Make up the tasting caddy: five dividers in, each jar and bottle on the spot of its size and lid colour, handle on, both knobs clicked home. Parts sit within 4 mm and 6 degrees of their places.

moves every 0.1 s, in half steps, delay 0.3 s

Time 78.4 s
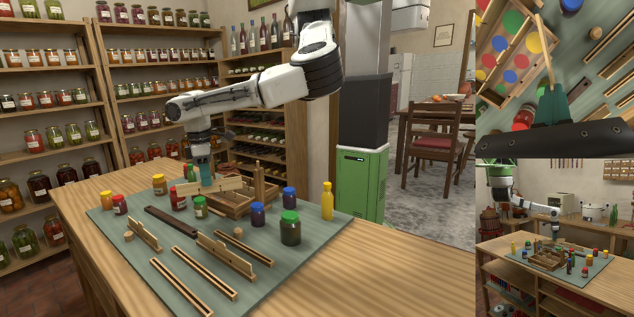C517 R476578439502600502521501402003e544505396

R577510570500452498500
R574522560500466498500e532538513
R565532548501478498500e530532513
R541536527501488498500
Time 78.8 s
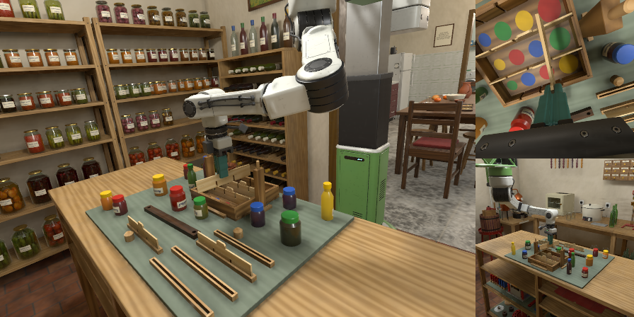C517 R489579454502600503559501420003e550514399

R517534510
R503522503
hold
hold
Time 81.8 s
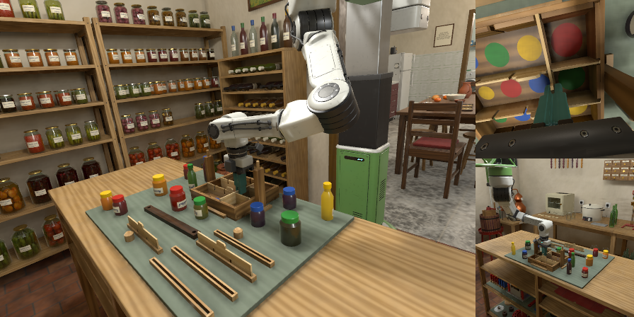C517 R498599461500600500567500426003e556525404

hold
hold
hold
hold
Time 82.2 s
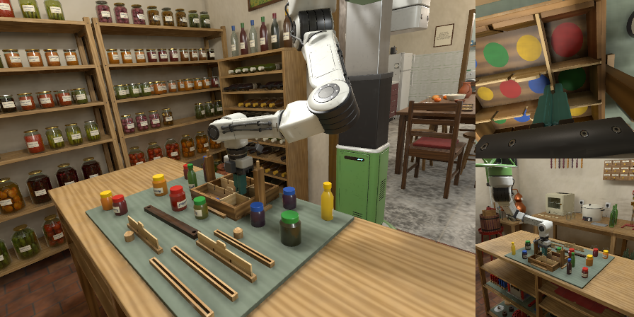C517 R498599461500600500567499426014e556525404

hold
R502480500
R501458498e495480489
R498438492e493468481
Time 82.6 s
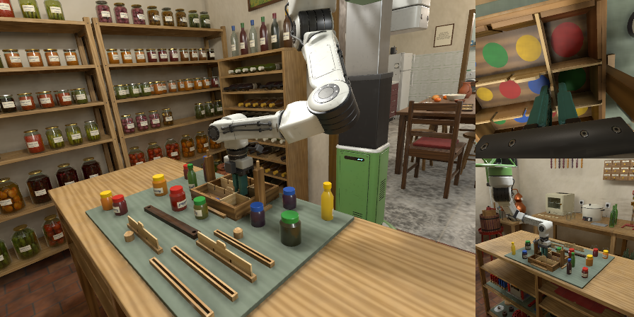C517 R498599461500600500567500426015e556525404

R495430481500504500505
R490438449500520500500
R484454417500538500500
R482470401500552500500
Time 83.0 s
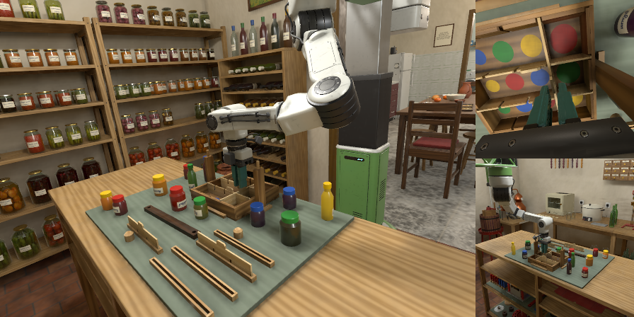C517 R498588459500600499566500425015e555519400

R482482399500562500500
R483490403500566500500
R482496410500568500500
R483498414500570500500e509450486
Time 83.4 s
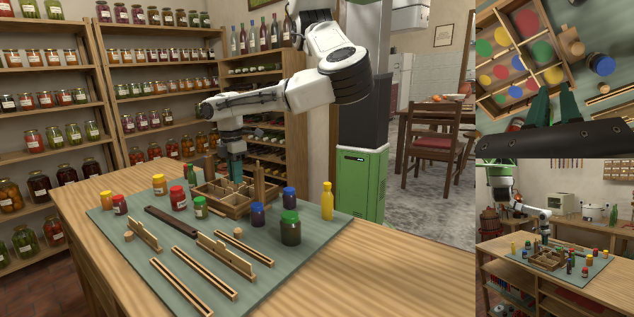C517 R494581440500600500536500407020e560504393

R485500413500570500500
R485500413500568500500
R485504411500568500500
R481508406500568500500
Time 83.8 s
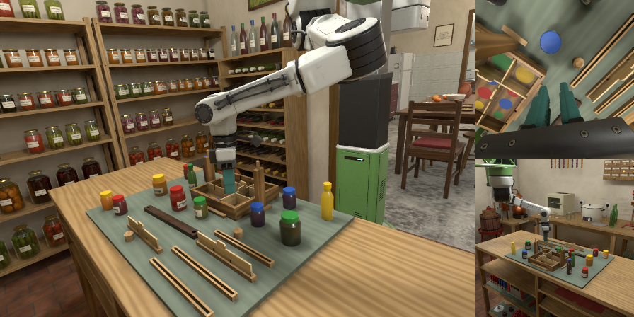C517 R491580421500600500487500401020e563494390

R480512402500566500500
R483520405500558500500e488502501
R486530415500544502500e486512503
R490534441499524502500
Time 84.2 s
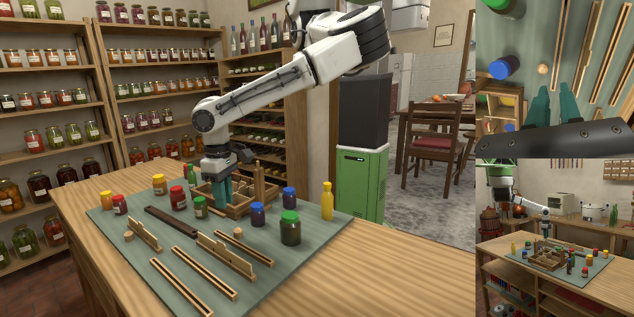C517 R487582401500600501442501418020e562492390

R495530470498510500500
R498518490
hold
hold
